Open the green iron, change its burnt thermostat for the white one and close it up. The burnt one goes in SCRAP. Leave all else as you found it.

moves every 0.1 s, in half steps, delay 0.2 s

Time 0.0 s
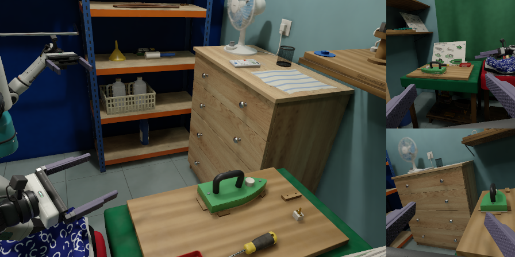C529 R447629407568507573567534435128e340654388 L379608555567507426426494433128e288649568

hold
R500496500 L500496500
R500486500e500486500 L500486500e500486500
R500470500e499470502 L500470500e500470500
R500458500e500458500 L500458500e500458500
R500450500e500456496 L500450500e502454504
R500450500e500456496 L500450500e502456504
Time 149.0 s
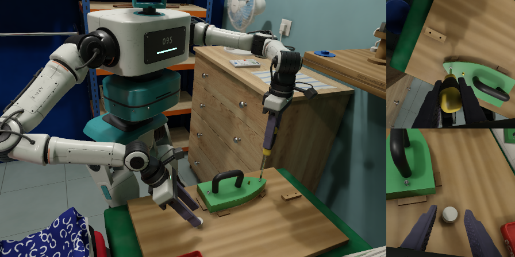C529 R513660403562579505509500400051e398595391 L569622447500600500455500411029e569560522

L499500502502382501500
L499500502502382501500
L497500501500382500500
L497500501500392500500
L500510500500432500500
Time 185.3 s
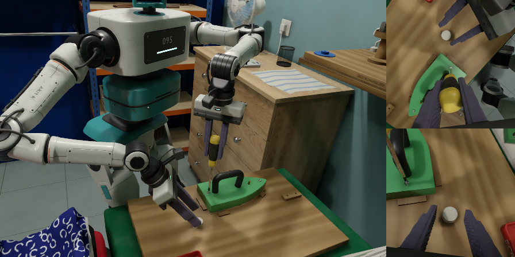C529 R513660403562579505509500400051e398594391 L523622427500600500402500521029e551551496

L502500501501382498500
L499498502498382499500
L499500502500382500500
L502500501500382500500
L500500500500384500500
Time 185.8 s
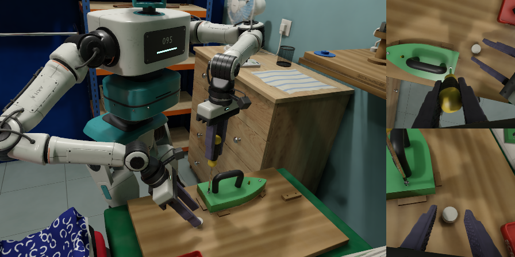C529 R513660403562579505509500400051e398594391 L523622427500600500438500422029e551548496

L499498502500384500500
L499500502500382500500
L499502502500390500500
L499510502502432501500
L500516500502484501500
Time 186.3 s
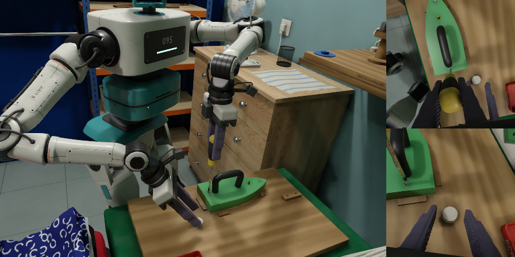C529 R513660403562579505509500400051e398594391 L523622427500600500542500409029e551545497

L500514500500546500500
L500510500500594500500
L501508498500614500500
L501508498500618500500
L500508500500620500500
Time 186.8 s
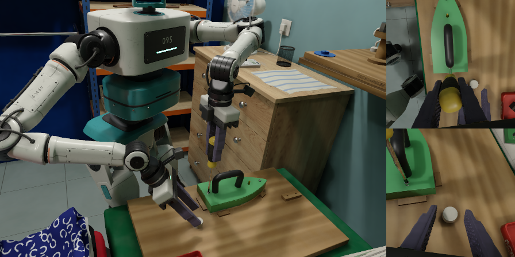C529 R513660403562579505509500400051e398594391 L523624427500600500537500407029e551546496

L501508498500620500500
L501508498500620500500
L501508498500620500500
L500510500500618500500
L500510500500618500500
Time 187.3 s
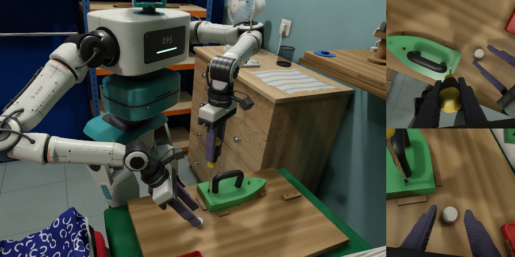C529 R513660403562579505509500400051e398594391 L523624427500600500434500425029e551549496

L500510500500620500500
L501510498502620501500
L501510498502620501500
L500510500499620502500
L499510502499620502500
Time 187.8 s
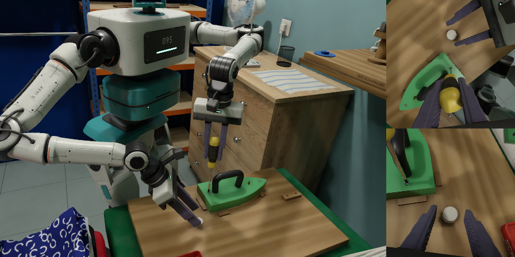C529 R513660403562579505509500400051e398594391 L523624427500600501403500526029e551551496

L500510500500620500500
L500510500500620500500
L500510500500618500500
L502510501499618502500
L502510501499620502500
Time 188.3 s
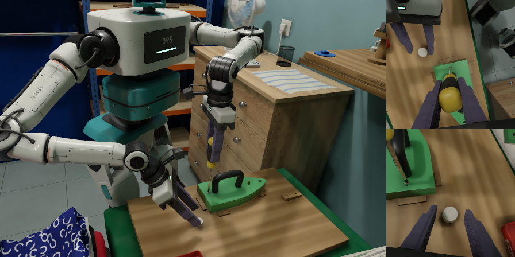C529 R513660403562579505509500400051e398594391 L522624427500600501481499598029e551553496

L500510500500620500500
L500508500500612500500
L500500500500570500500
L500490500500518500500
L500488500500456500500
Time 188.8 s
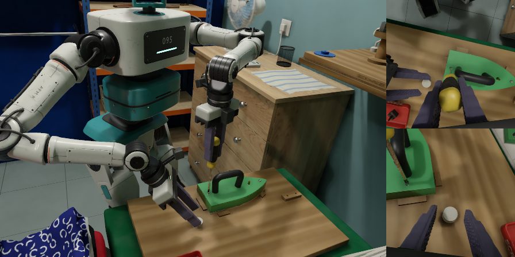C529 R513660403562579505509500400051e398594391 L522624427500600500578499563029e552554496

L500494500500408500500
L501500498500388500500
L501500498500382500500
L501498498500382500500
L500498500498384499500
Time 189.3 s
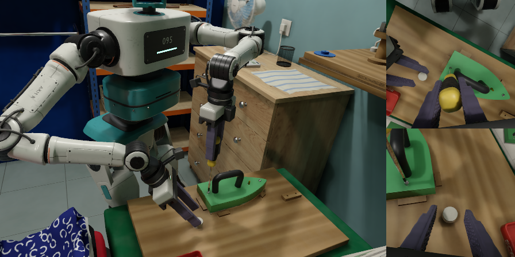C529 R513660403562579505509500400051e398594391 L522622427500600501541499591029e551553496

L500500500498384499500
L500500500500382500500
L501500498500382500500
L501500498500382500500e497486498
L500500500498382499500
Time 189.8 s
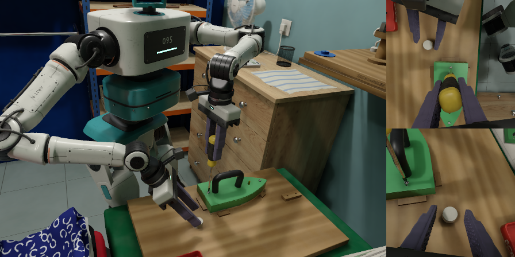C529 R513660403562579505509500400051e398594391 L523622427500600500436500577029e551552496

L502498501498384499500
L502498501500384500500
L502500501500382500500
L500500500500382500500
L500500500500382500500
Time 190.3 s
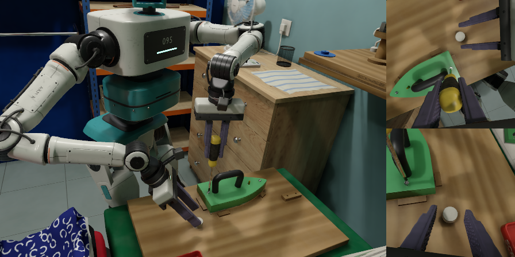C529 R513660403562579505509500400051e398594391 L523622427500600500403500478029e551548496

L502500501500382500500
L499500502500384500500
L499500502500384500500
L499500502500382500500
L499498502500382500500
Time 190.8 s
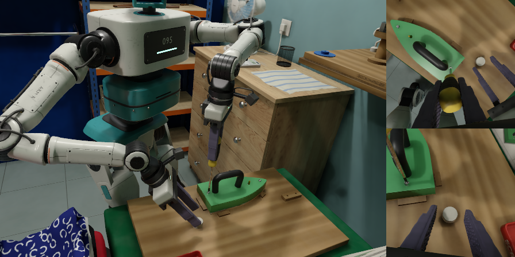C529 R513660403562579505509500400051e398594391 L523622427500600500477500403029e551546497

L499498502503390499500
L500500500502432501500
L500500500500476500500
hold
hold
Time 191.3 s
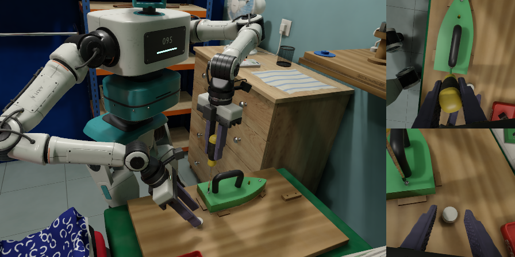C529 R513660403562579505509500400051e398594391 L523622427500600501566501425029e550543496

L501508498
L501516498498508499500
L501514498498550499500
L501510498500594500500
L501508498500614500500
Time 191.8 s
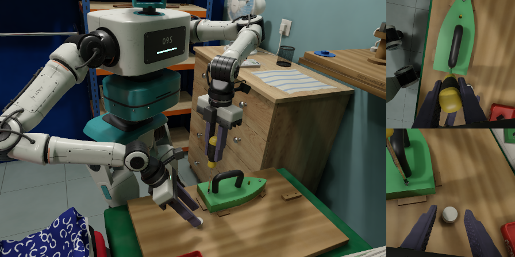C529 R513660403562579505509500400051e398594391 L523623427500600500566500425029e550544496

L501508498498618499500
L501508498498618499500
L503508499500618500500
L501508498500620500500
L501508498500618500500
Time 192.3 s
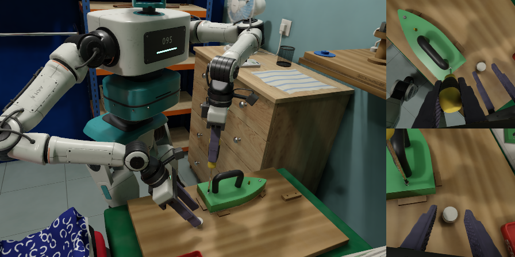C529 R513660403562579505509500400051e398594391 L523624427500600500472500404029e551547496

L501508498500618500500
L501508498498618499500
L500508500498618499500
L501508498498620499500
L501508498500620500500
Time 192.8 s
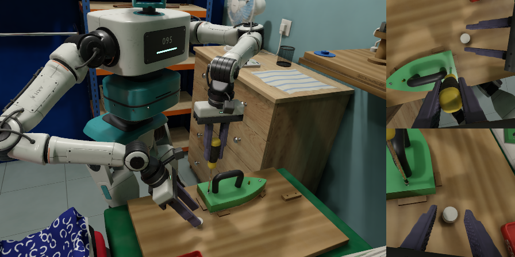C529 R513660403562579505509500400051e398594391 L523624427500600500402500482029e551550496

L501508498500618500500
L500508500498618499500
L500508500498618499500
L501508498500618500500
L501508498500618500500
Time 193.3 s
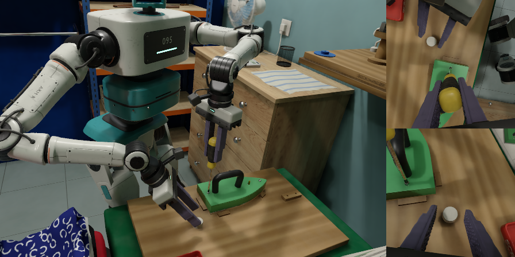C529 R513660403562579505509500400051e398594391 L522624427500600500440500580029e551552496

L502508501499620502500
L502508501497620501500
L500508500498618499500
L500506500500610500500
L501498498500570500500
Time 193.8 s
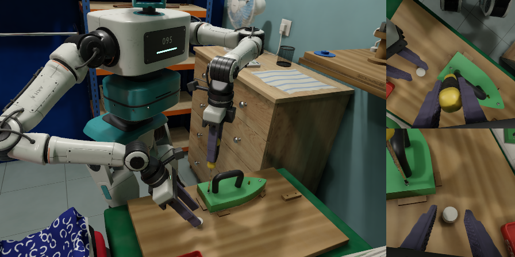C529 R513660403562579505509500400051e398594391 L522624427500600500546500589029e552553496

L501490498500518500500
L500488500498454499500
L500492500498406499500
L500498500499388502500
L501500498499384502500
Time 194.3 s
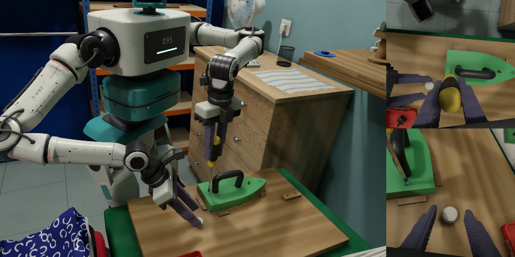C529 R513660403562579505509500400051e398594391 L522622427500600500575500566029e552553496

L501500498500382500500
L498500499500382500500e495484497
L500500500500384500500
L501498498499384502500
L503498499499382502500
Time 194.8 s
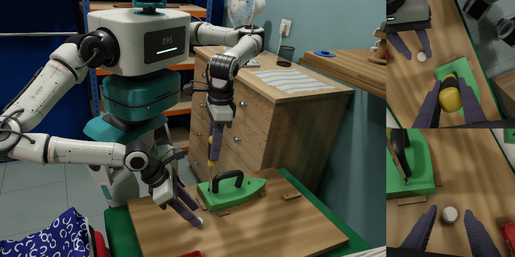C529 R513660403562579505509500400051e398594391 L522622427500600500476500597029e551551496

L503500499500382500500
L500500500500382500500
L500500500500384500500
L502500501500384500500
L502500501500382500500
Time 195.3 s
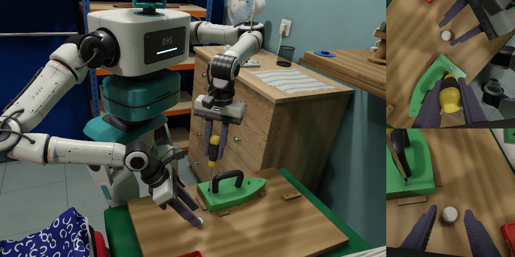C529 R513660403562579505509500400051e398594391 L523622427500600500402500521029e551549496

L500498500500382500500
L499498502500382500500
L501500503500382500500
L502500501500384500500
L500500500500384500500
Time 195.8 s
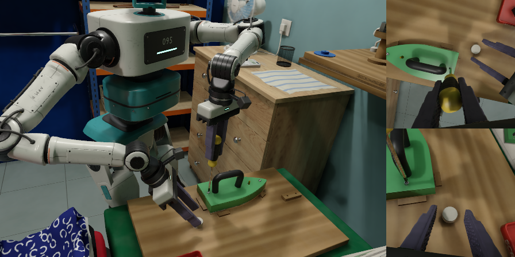C529 R513660403562579505509500400051e398594391 L523622427500600500437500422029e551546497

L499500502500382500500
L499500502500382500500
L499500502502392501500
L497510501502432501500
L498518499500484500500
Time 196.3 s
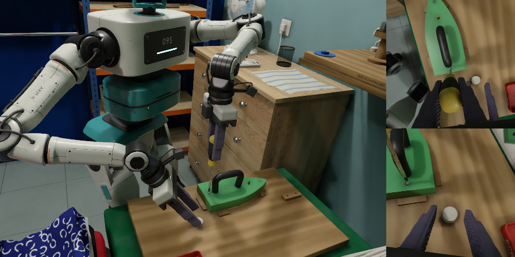C529 R513660403562579505509500400051e398594391 L523622427500600499542499409029e550542497

L501514498500546500500
L503508499500594500500
L503508499500614500500
L503508499500618500500
L501508498498620499500
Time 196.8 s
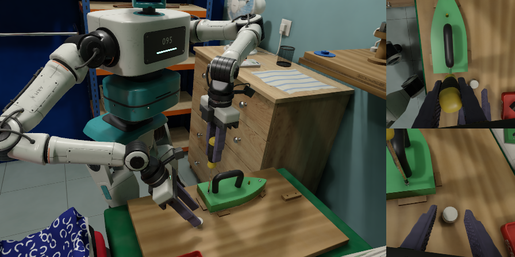C529 R513660403562579505509500400051e398594391 L523624427500600500537500407029e550544496

L501508498498620499500
L501508498500620500500
L501508498500620500500
L501508498498620499500
L501508498498620499500
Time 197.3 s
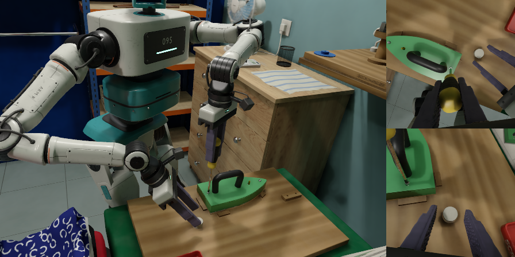C529 R513660403562579505509500400051e398594391 L523624427500600500434500425029e550547496

L501508498500620500500
L501508498500618500500
L500510500497618501500
L500510500497620501500
L501510498500620500500
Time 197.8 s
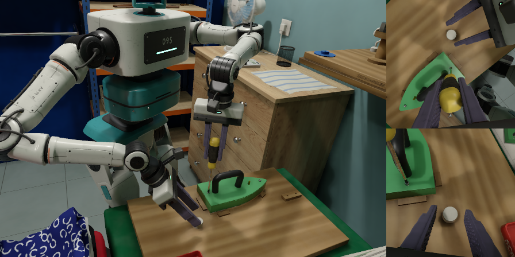C529 R513660403562579505509500400051e398594391 L523624427500600501403500526029e551550496

L501510498500620500500
L500510500500620500500
L500510500497620501500
L500510500499620502500
L500510500500620500500
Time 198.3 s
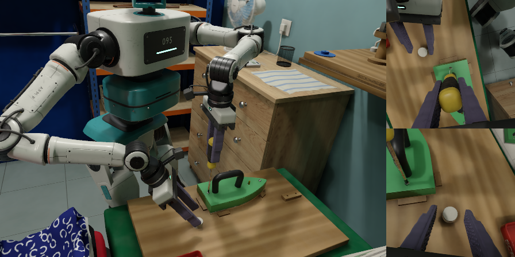C529 R513660403562579505509500400051e398594391 L522624427500600501480499598029e551552496

L500510500500620500500
L502510501500612500500
L502510501499570502500
L500510500499526502500
hold
